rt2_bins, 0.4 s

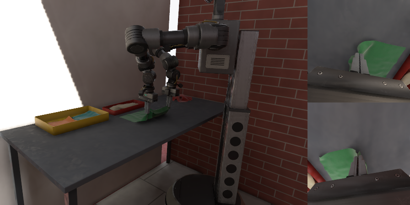R 305 -38 78, 8 0 -100, -86 50 -7, 2. L 414 149 78, 4 -7 -100, 86 -50 6, 1. Base. Camera 178 1352 448, 16 -96 -25, -98 -17 4

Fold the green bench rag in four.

0 109 139 98 125 123 128 255 109 140 98 126 123 128 255 128 128 128
